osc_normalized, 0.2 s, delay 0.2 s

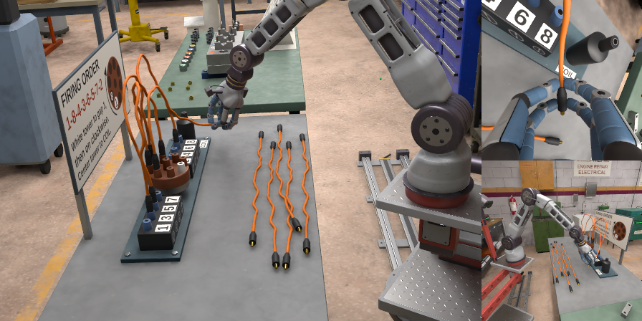R 365 -665 91, 5 -47 -88, -43 -81 41, 3, tips 18 -9 147, 18 10 147, -18 13 146, -18 -13 146. Base. Camera 1684 408 773, -72 -54 -43, -57 82 -8

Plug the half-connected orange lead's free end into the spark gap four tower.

[0.160, 0.027, 0.087, -0.226, -0.226, -0.120, 1.00, 0.000, 0.000, 0.000, 0.000, 0.000, 0.000, 0.000, 0.000, 0.000, 0.000, 0.000, 0.000, 0.000, 0.000, 0.000]
